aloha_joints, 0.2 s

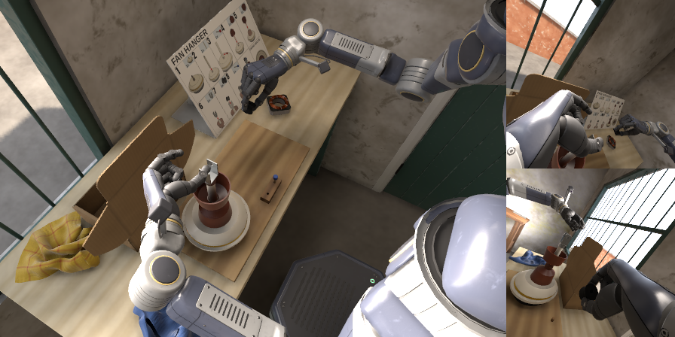R joints 62 40 -69 79 105 -67 -72, 512 -144 264, 16 55 -82, 36 74 57, 10, tips 15 30 124, 16 64 125, 6 45 63, -10 43 56, -22 42 51. L joints 66 28 -57 97 91 -68 20, 490 131 374, -8 -96 -27, -100 9 1, 32, tips 15 -15 124, 15 -79 125, 6 -44 74, -10 -40 66, -21 -39 60. Torso joints 704. Base. Camera 229 390 910, 24 -48 -84, -87 -48 3
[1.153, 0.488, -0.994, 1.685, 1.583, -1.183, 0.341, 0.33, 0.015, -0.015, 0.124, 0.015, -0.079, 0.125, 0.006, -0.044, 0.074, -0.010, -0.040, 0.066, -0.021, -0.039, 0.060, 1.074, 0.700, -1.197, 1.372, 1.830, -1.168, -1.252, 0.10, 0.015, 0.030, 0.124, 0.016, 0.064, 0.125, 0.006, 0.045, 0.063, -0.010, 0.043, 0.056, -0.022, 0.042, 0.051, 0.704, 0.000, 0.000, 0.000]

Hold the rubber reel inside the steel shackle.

[1.097, 0.467, -0.992, 1.706, 1.624, -1.135, 0.391, 0.34, 0.015, -0.014, 0.124, 0.015, -0.080, 0.125, 0.006, -0.044, 0.075, -0.010, -0.040, 0.067, -0.021, -0.039, 0.060, 1.065, 0.656, -1.152, 1.445, 1.933, -1.208, -1.269, 0.00, 0.016, 0.041, 0.121, 0.017, 0.052, 0.121, 0.006, 0.045, 0.063, -0.010, 0.043, 0.056, -0.021, 0.041, 0.052, 0.704, 0.000, 0.000, 0.000]
